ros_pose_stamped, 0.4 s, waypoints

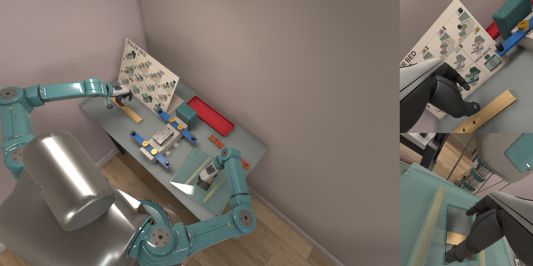R 403 -258 42, 0 0 -100, -82 57 0, 58, tips 15 -4 125, 15 95 127, 6 43 74. L 522 285 151, 0 0 -100, -98 22 0, 18, tips 15 -23 125, 15 -70 126, 6 -43 74. Base. Camera 109 -297 1120, 42 16 -90, 48 -87 7
right_pose: {position: {x: 0.4028, y: -0.2578, z: 0.0420}, orientation: {x: -0.465, y: 0.885, z: -0.001, w: 0.001}}
right_gripper: {position: 0.0580}
right_thumb: {thumb_x: 0.0150, thumb_y: -0.0039, thumb_z: 0.1248}
right_index: {index_x: 0.0155, index_y: 0.0948, index_z: 0.1269}
right_middle: {middle_x: 0.0062, middle_y: 0.0433, middle_z: 0.0744}
left_pose: {position: {x: 0.5218, y: 0.2850, z: 0.1514}, orientation: {x: 0.625, y: -0.780, z: -0.001, w: 0.000}}
left_gripper: {position: 0.0184}
left_thumb: {thumb_x: 0.0154, thumb_y: -0.0233, thumb_z: 0.1249}
left_index: {index_x: 0.0153, index_y: -0.0700, index_z: 0.1255}
left_middle: {middle_x: 0.0062, middle_y: -0.0432, middle_z: 0.0738}
base: {forward: 0.0000, left: 0.0000, turn_left: 0.000}

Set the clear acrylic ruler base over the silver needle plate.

right_pose: {position: {x: 0.4175, y: -0.2603, z: 0.0419}, orientation: {x: -0.410, y: 0.912, z: -0.001, w: 0.001}}
right_gripper: {position: 0.0750}
right_thumb: {thumb_x: 0.0161, thumb_y: -0.0156, thumb_z: 0.1218}
right_index: {index_x: 0.0151, index_y: 0.1092, index_z: 0.1214}
right_middle: {middle_x: 0.0062, middle_y: 0.0433, middle_z: 0.0745}
left_thumb: {thumb_x: 0.0155, thumb_y: -0.0234, thumb_z: 0.1249}
left_index: {index_x: 0.0153, index_y: -0.0701, index_z: 0.1251}
left_middle: {middle_x: 0.0061, middle_y: -0.0434, middle_z: 0.0733}
